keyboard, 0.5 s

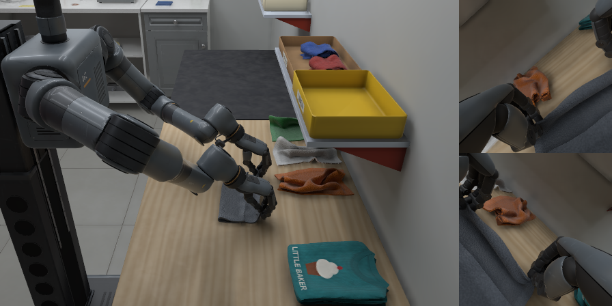R 87 743 932, 10 99 0, 98 -10 17, 0, tips 17 52 118, 24 56 124, 6 60 125, -13 53 121. L 93 744 1127, 10 100 0, -99 10 5, 0, tips 17 -42 121, 25 -58 125, 6 -57 124, -13 -52 121. Base. Camera 782, 0 51 86, 100 0 0

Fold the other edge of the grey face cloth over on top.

R> a23 r19 w2 l10 L> a20 r16 s1 e2 l10
